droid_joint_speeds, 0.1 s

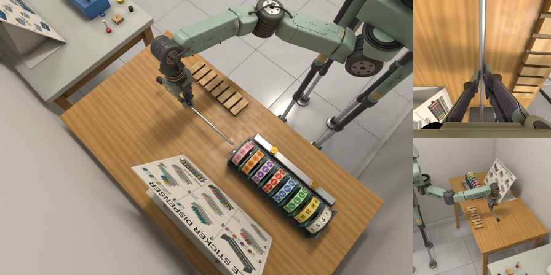R joints 67 101 -85 57 -72 102 82, 737 -359 83, 0 19 -98, -100 0 0, 9. Torso joints 585. Base. Camera 979 15 904, -22 -26 -94, -70 72 -3

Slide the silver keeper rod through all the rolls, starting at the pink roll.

[0.01, 0.00, 0.00, 0.06, 0.01, -0.02, 0.05, 1.00, 0.000, 0.000, 0.000, 0.00]
